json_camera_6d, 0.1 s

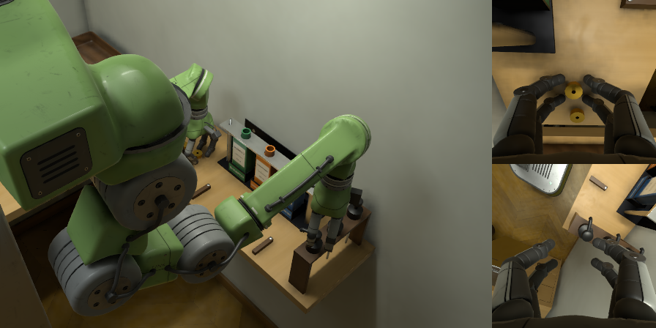R 158 135 1095, -5 71 71, 29 -67 69, 56, tips 18 -36 146, 18 36 146, -18 36 146, -18 -36 146. L -140 -30 1543, -5 71 70, -72 46 -51, 27, tips 18 21 147, 18 -21 146, -18 -21 146, -18 22 147. Base. Camera 1089, 5 -71 -71
{"right": {"position": [0.158, 0.135, 1.095], "rotation": [-0.956, -0.237, 0.173, 0.290, -0.668, 0.685], "gripper": 0.056, "thumb": [0.018, -0.036, 0.146], "index": [0.018, 0.036, 0.146], "middle": [-0.018, 0.036, 0.146], "ring": [-0.018, -0.036, 0.146]}, "left": {"position": [-0.140, -0.030, 1.543], "rotation": [0.687, 0.536, -0.491, -0.725, 0.459, -0.514], "gripper": 0.027, "thumb": [0.018, 0.021, 0.147], "index": [0.018, -0.021, 0.146], "middle": [-0.018, -0.021, 0.146], "ring": [-0.018, 0.022, 0.147]}, "base": [0.000, 0.000, 0.000]}

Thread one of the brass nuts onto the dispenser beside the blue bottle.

{"right": {"position": [0.158, 0.135, 1.095], "rotation": [-0.956, -0.238, 0.173, 0.290, -0.668, 0.685], "gripper": 0.056, "thumb": [0.018, -0.036, 0.146], "index": [0.018, 0.037, 0.146], "middle": [-0.018, 0.036, 0.146], "ring": [-0.018, -0.036, 0.146]}, "left": {"position": [-0.140, -0.030, 1.543], "rotation": [0.687, 0.536, -0.491, -0.725, 0.460, -0.513], "gripper": 0.026, "thumb": [0.018, 0.020, 0.147], "index": [0.018, -0.020, 0.146], "middle": [-0.018, -0.020, 0.147], "ring": [-0.018, 0.020, 0.147]}, "base": [0.000, 0.000, 0.000]}
